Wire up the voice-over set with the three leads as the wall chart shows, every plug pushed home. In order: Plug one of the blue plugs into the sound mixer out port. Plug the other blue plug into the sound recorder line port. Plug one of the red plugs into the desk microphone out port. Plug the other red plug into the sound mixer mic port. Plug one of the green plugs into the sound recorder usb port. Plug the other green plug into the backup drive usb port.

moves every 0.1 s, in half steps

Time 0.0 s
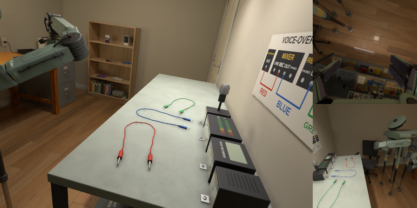C521 R356562518500600500496500600120e411524450

hold
B503501500
B512504500
B523507500
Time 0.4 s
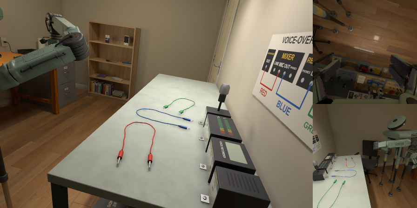C521 R358562519500600500496500600120e413524451

B535511500
B546514500
B553516500
B558518500
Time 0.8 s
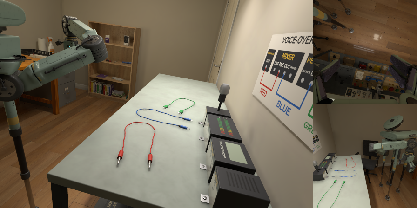C521 R378562526500600500496500600120e430524457

B562519500
B563519500
B562519500
B559518500
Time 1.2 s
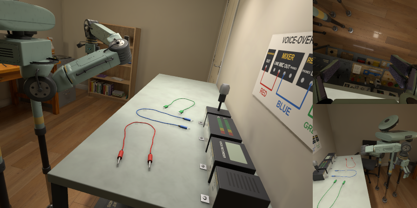C521 R405562535500600500496500600120e457524466

B554517500
B545514500
B535510500
B525507500
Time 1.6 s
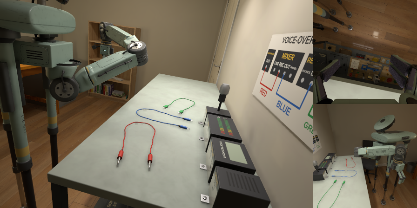C521 R423562541500600500496500600120e477524473

B514504500
hold
hold
hold
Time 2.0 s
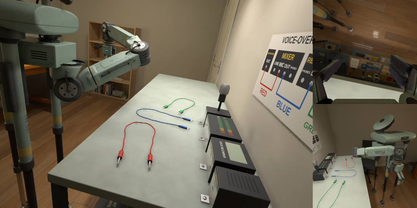C521 R425562542500600500496500600120e480524474

hold
hold
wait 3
R496502502501502503500
R491502504502502504500
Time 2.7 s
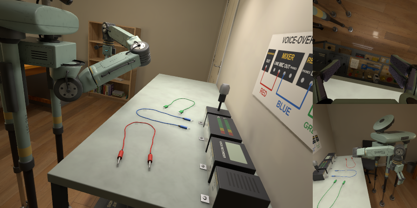C521 R425562542499600500497500600120e480524474

R486504503503504507500e502500497
R482504505504506509500e502498494
R480506506504506512500e503498492
R474506507505508515500e504500493
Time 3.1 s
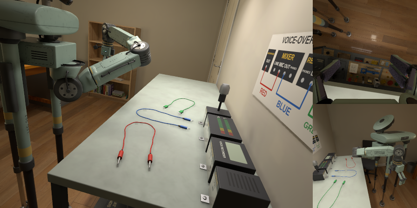C521 R420564544492600503501497600120e481524473

R469506509505510518500e505502492
R463506510507512519500e505502492
R459504512508514521500e506502490
R458502514507514526500e507502488
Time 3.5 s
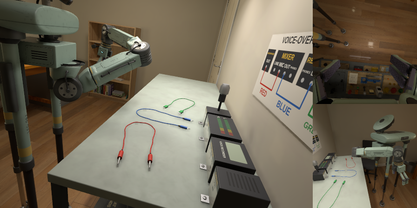C521 R412564546478597510512492599120e481524472

R455500512505516529500e509504486
R451496514506520532500e510504485
R448492515506522535500e510504485
R448488515505522536500e511504483
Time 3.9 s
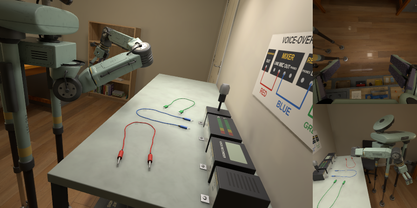C521 R402564549458589519528493596120e483524469

R449484517504524538500e511504483
R448478519502526542500e511506483
R449470520502530546500e510506480
R456464522501532548500e511506479
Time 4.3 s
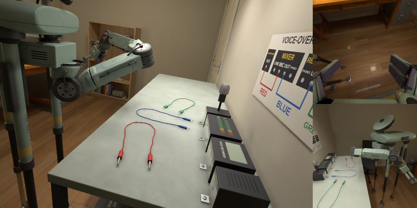C521 R392559553441575529545501590120e485525466

R459458524499532551500e511506479
R466452528496534554500e511506479
R475448529495536556500e512506477
R485444531494538558500e512506474
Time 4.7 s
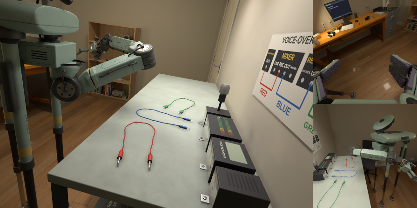C521 R384548560425547547562527573120e487525461

R497442531492538561500e512506474
R512440534493538564500e512508474
R525438535493538564500e512508474
R540442534492540566500
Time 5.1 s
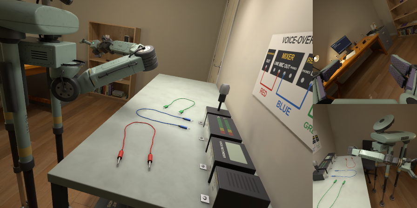C521 R387535567427515566560560553120e488526456

R555444532491542567500
R572448531492542568500e508504472
R586458526493542567500
R599466520494544570500e507506474
